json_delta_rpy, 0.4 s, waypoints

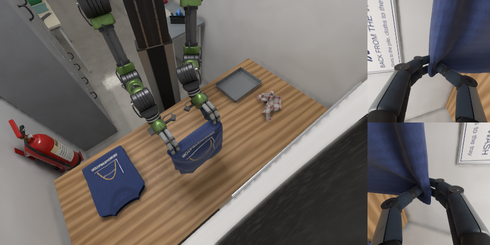R 729 -56 413, 90 31 -31, 28 11 95, 3, tips 0 -18 142, 12 3 146, -12 3 148. L 655 147 412, 89 33 -31, -29 -11 -95, 3, tips 0 18 142, 12 -2 146, -12 -2 146. Base. Camera 1007 -43 1049, -52 8 -85, 28 96 -8

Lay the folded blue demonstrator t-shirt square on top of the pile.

{"right": {"position": {"x": 0.4, "y": -5.3, "z": -0.4}, "rotation": {"roll": 0.2, "pitch": 0.0, "yaw": 0.1}, "grip": 0.00, "thumb": {"thumb_x": 0.0, "thumb_y": 24.7, "thumb_z": -12.1}, "index": {"index_x": 0.0, "index_y": -21.7, "index_z": -12.9}, "middle": {"middle_x": 0.0, "middle_y": -24.4, "middle_z": -14.7}}, "left": {"position": {"x": 0.4, "y": -5.1, "z": 0.6}, "rotation": {"roll": 0.2, "pitch": 0.0, "yaw": 0.1}, "grip": 0.00, "thumb": {"thumb_x": 0.0, "thumb_y": -22.4, "thumb_z": -10.1}, "index": {"index_x": 0.0, "index_y": 22.1, "index_z": -13.4}, "middle": {"middle_x": 0.0, "middle_y": 20.6, "middle_z": -12.4}}, "base": {"forward": 2.4, "left": -72.8, "turn_left": 0.1}}
